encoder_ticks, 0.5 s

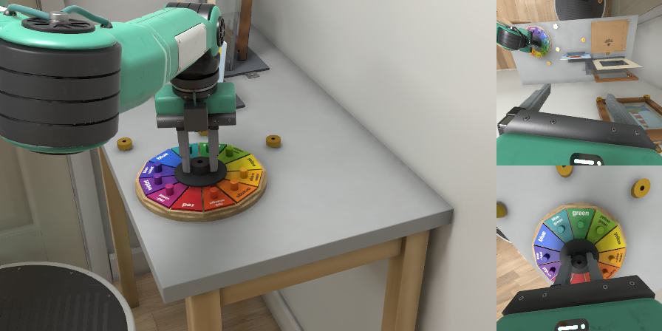R joints 97 53 -110 126 -95 76 -12, 450 -223 836, 0 0 -100, 100 -8 0, 29. L joints 138 22 -99 79 -48 108 -120, 516 87 1308, 0 0 -100, 0 100 0, 110. Torso joints 552. Camera 425 -1093 1383, 9 84 -54, 99 -13 -2
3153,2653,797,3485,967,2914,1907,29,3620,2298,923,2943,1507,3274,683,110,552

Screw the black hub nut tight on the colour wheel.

3137,2652,806,3482,959,2920,2214,1,3619,2299,923,2947,1506,3271,685,110,555
